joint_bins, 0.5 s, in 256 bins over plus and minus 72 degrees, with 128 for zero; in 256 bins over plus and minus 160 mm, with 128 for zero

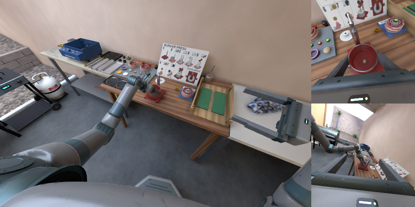R joints 9 26 34 135 -74 84 -39, 450 -251 359, 45 89 -7, 88 -42 23, 128. L joints 33 15 -19 92 -148 75 -7, 775 153 70, 60 -34 -72, -49 -87 0, 102. Torso joints 803. Base. Camera 132 14 665, 64 13 -76, 20 -98 0

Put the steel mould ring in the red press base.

128 128 128 128 128 128 128 255 127 128 127 126 127 124 127 183 128 128 128 128
